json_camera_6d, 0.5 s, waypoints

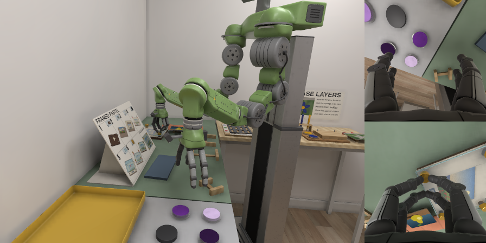R -137 57 1423, -1 95 31, -87 -16 46, 7, tips 17 -10 144, 18 13 145, -18 5 142, -18 -5 142. L 26 161 720, -4 97 25, -32 -25 91, 126, tips 18 74 147, 18 -74 147, -18 -74 147, -18 74 147. Base. Camera 478, 4 -97 -26
{"right": {"position": [-0.137, 0.057, 1.423], "rotation": [-0.486, 0.269, -0.832, -0.874, -0.163, 0.458], "gripper": 0.007, "thumb": [0.017, -0.010, 0.144], "index": [0.018, 0.013, 0.145], "middle": [-0.018, 0.005, 0.142], "ring": [-0.018, -0.005, 0.142]}, "left": {"position": [0.026, 0.161, 0.720], "rotation": [-0.946, 0.045, -0.321, -0.322, -0.254, 0.912], "gripper": 0.126, "thumb": [0.018, 0.074, 0.147], "index": [0.018, -0.074, 0.147], "middle": [-0.018, -0.074, 0.147], "ring": [-0.018, 0.074, 0.147]}, "base": [0.000, 0.000, 0.000]}

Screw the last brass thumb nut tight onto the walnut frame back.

{"right": {"position": [-0.133, 0.066, 1.425], "rotation": [-0.563, 0.268, -0.782, -0.827, -0.171, 0.536], "gripper": 0.000, "thumb": [0.019, -0.009, 0.144], "index": [0.018, 0.005, 0.143], "middle": [-0.018, 0.007, 0.143], "ring": [-0.018, -0.006, 0.143]}, "left": {"position": [0.025, 0.161, 0.721], "rotation": [-0.946, 0.045, -0.321, -0.322, -0.252, 0.913], "gripper": 0.126, "thumb": [0.018, 0.074, 0.147], "index": [0.018, -0.074, 0.147], "middle": [-0.018, -0.074, 0.147], "ring": [-0.018, 0.074, 0.147]}, "base": [0.000, 0.000, 0.000]}
